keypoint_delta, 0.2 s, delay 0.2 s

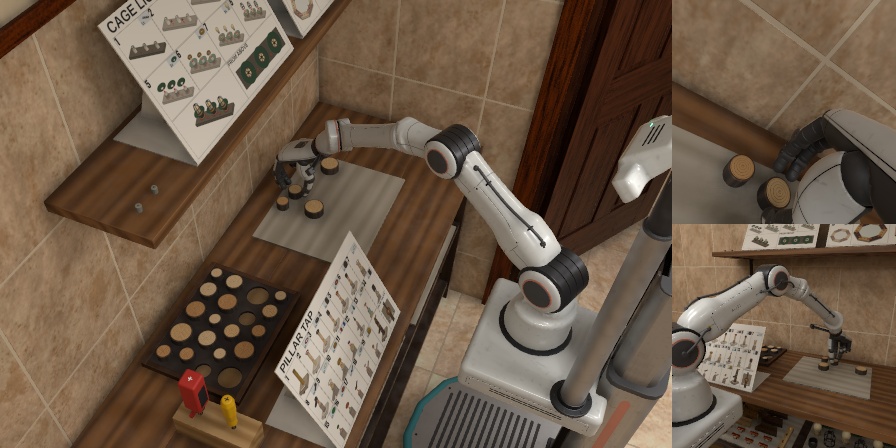R -113 1478 1494, -3 100 1, -83 -3 55, 47, tips 22 32 177, 34 101 178, 9 101 178, -14 57 94, -30 55 84. Base. Camera 1523, 1 74 67, 100 -1 0

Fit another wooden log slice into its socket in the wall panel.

R500505500496500503504500498t500502500i500499500m500499500r500500500l500500500 B500500500
